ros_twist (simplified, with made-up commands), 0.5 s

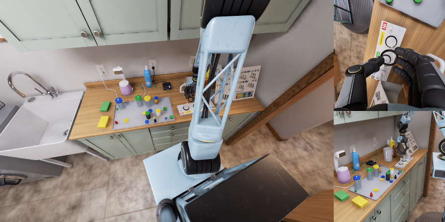R 484 -264 1064, 0 0 -100, 100 4 0, 30, tips 0 -25 175, 30 22 177, 0 28 179, -30 22 177. Camera 6 173 1732, 53 -24 -81, -41 -91 0

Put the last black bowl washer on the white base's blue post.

twist: {linear: {x: -0.053, y: -0.268, z: -0.022}, angular: {x: 0.01, y: 0.00, z: -0.41}}
gripper: {position: 0.015}
thumb: {thumb_x: 0.000, thumb_y: 0.000, thumb_z: 0.000}
index: {index_x: 0.000, index_y: 0.000, index_z: 0.000}
middle: {middle_x: 0.000, middle_y: 0.000, middle_z: 0.000}
ring: {ring_x: 0.000, ring_y: 0.000, ring_z: 0.000}
